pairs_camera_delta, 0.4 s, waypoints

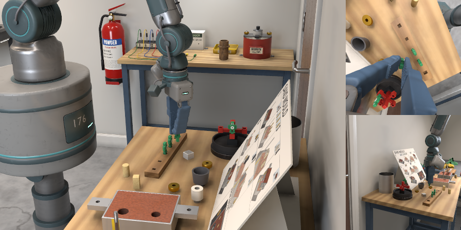R 9 41 1176, 2 92 38, -41 -34 85, 8. Camera 582, -3 -92 -38

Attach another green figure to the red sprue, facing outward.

position x=+47 y=-20 z=+16 rotation rx=+1.2 ry=+40.0 rz=+16.0 grip=-3
